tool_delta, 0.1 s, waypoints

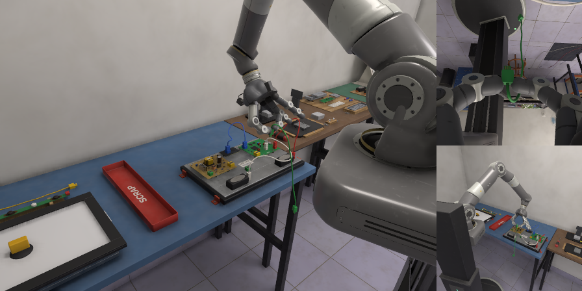R 190 417 906, 38 81 -44, 77 -2 64, 9, tips 0 -20 157, 30 126 156, 0 13 159, -30 126 155. Base. Camera 1447, 1 46 89, 100 -3 0

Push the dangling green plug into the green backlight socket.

R565498522499502498491t500519488i500500500m500470479 B499500500
